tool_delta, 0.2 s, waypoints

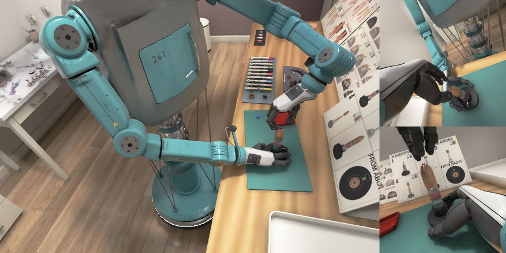R 204 696 518, 61 52 60, 73 -9 -68, 80, tips 15 2 125, 21 97 127, 4 99 125. L 211 549 513, 0 100 0, 97 0 25, 30, tips 15 -26 124, 23 -70 125, 6 -70 125. Base. Camera 719, -10 71 69, 99 14 0

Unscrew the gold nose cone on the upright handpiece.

R497500501500500500499t500504500i500507498m500501500 L500500502500500537504t500503500i500499500m500499500 B500500500
